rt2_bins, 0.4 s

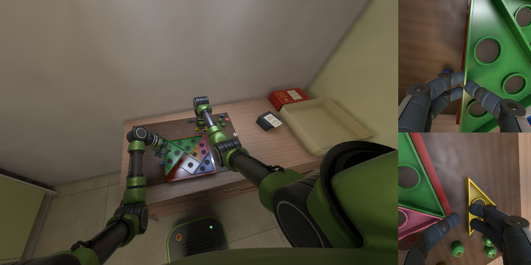R 700 -190 89, 31 -11 -94, 91 -24 33, 12, tips 0 -15 145, 12 14 147, -12 14 147. L 556 83 99, 0 -5 -100, -4 -100 5, 0, tips 0 7 144, 12 -7 146, -12 -7 146. Base. Camera 107 -19 868, 58 -15 -80, -25 -97 0

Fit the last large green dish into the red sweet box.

0 128 129 128 113 151 221 231 128 128 128 128 128 128 128 128 128 128 124 128 128 129 127 255 128 128 128 128 128 128 128 128 128 128 128 128
